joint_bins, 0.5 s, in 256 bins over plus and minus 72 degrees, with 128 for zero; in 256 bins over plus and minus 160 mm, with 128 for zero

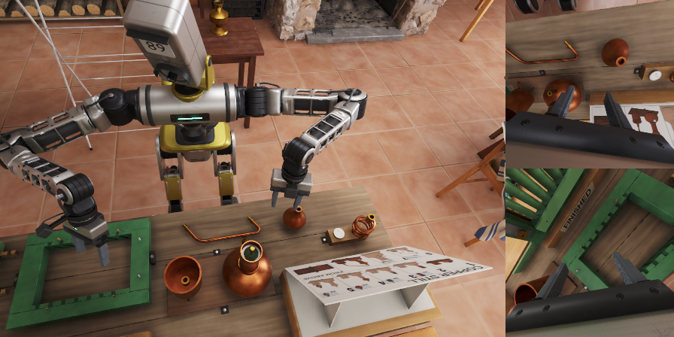R joints 80 66 -70 121 68 -88 -90, 459 -282 184, 45 -6 -89, -55 -81 -22, 83. L joints 126 70 -112 125 -81 84 -142, 379 266 213, 20 -6 -98, 27 96 0, 55. Torso joints 358. Base. Camera 770 45 988, -56 15 -81, 15 99 8

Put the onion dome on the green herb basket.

128 128 128 128 128 128 128 193 120 156 124 132 113 127 103 128 128 128 128 128
